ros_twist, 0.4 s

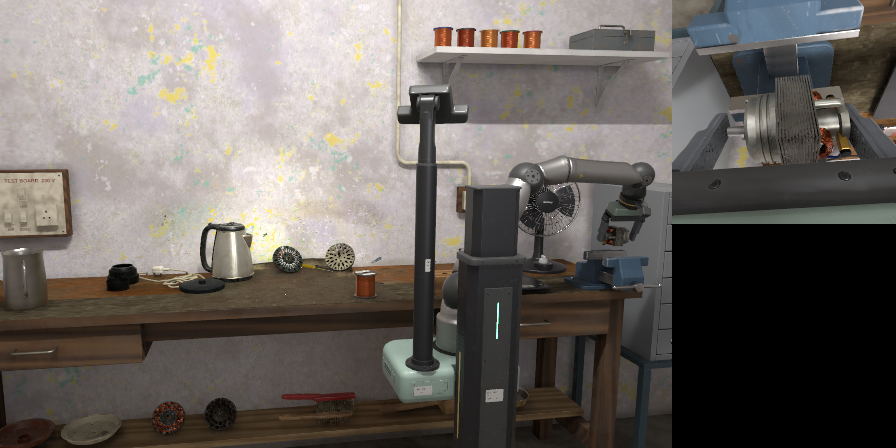R 196 -576 940, 41 0 -91, 2 100 1, 100. Base. Camera -1421 598 1249, 98 -16 -15, -16 -99 0

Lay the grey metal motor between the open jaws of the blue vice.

twist: {linear: {x: 0.005, y: -0.024, z: -0.142}, angular: {x: 0.01, y: 0.01, z: 0.04}}
gripper: {position: 0.090}
cmd_vel: {linear: {x: 0.000, y: 0.000}, angular: {z: 0.000}}
